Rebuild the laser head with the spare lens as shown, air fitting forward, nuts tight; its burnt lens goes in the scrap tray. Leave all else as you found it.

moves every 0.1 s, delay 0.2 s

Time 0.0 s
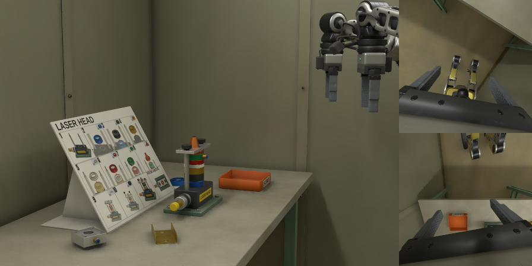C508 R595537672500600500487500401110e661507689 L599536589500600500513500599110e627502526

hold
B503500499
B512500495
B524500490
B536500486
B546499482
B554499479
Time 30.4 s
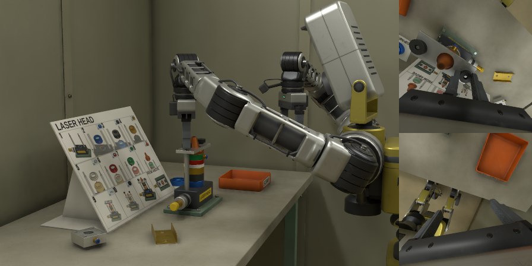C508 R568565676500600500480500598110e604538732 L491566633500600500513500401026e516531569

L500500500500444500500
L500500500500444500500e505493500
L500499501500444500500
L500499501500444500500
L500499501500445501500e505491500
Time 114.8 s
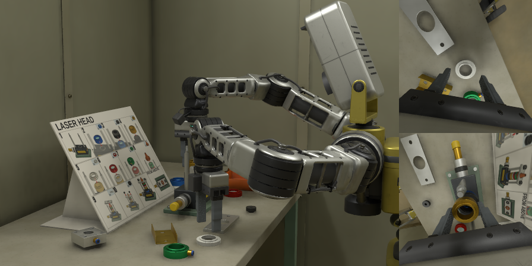C508 R499582645500600500406500534055e558530688 L504601570500600500542500409067e532555505

R537503491500498499500e514489514 L506489537500488500500
R536510499500492499500 L507488544500486500500
R534517508500487499500 L508487546500485500500e478480537
R531523519500482500500 L508486546501485500500
R528526527500477500500 L508486546501485500500
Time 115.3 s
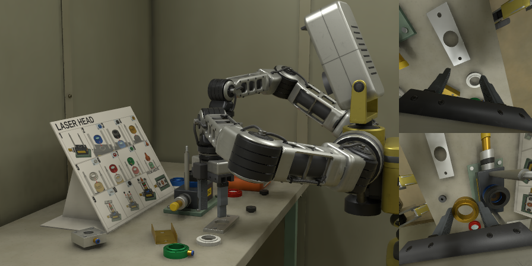C508 R516584641500600500404500529055e564526695 L507596585500600499557500418067e523549516

R526526532500474499500 L509486547500485500500
R525523534500473499500 L509486546500484500500e490481544
R526520533500474500500 L509485546501484500500e494481543
R525519530500476500500 L508486546501485500500e497484544
R518518522500482499500 L507488546500485500500e499487545
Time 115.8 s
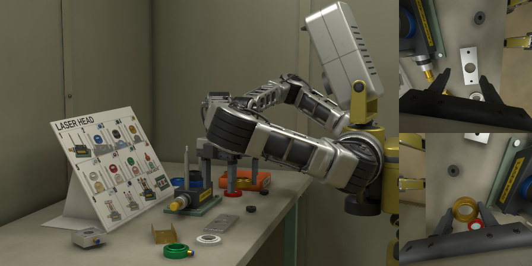C508 R533599657500600500402500482055e576535717 L512588613500600500580500440067e514537544

R511516514500489499500 L503490545500486500500e501489544
R505513506501495500500 L496492539501488500500
R502511502500498500500 L487496532501491500500
R500508500 L477499524500495500500
R499505500 L471500517
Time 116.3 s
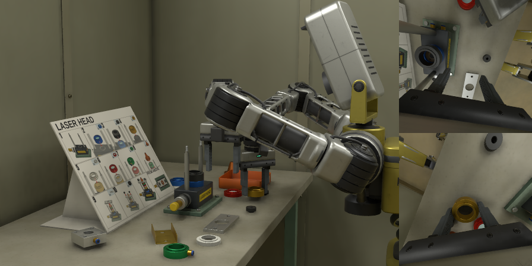C508 R540608665500600500409500459055e581541723 L513582636500600500593500462067e515532566

L469500512
R500500500 L470502510
L476507508e501505512
L485513506
L492515503
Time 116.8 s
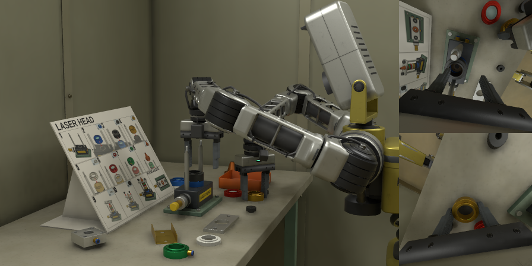C508 R540610665500600500409500459055e580541723 L500582644501600499594499465067e515536574

L497516501
L500512500
L500507500
hold
hold
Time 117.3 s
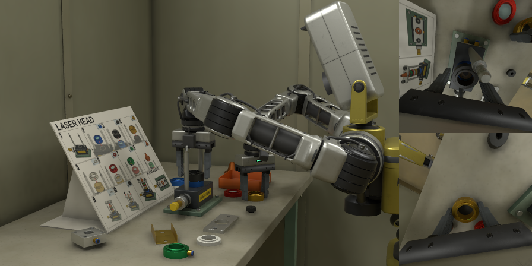C508 R540610665500600500409500459055e581542723 L495590646500600500594499465067e514539576

hold
R500500500500500500513 L501500500501500500460
L501500500501500501460
L500500500500500501460
R500499500 L500500500500500500490
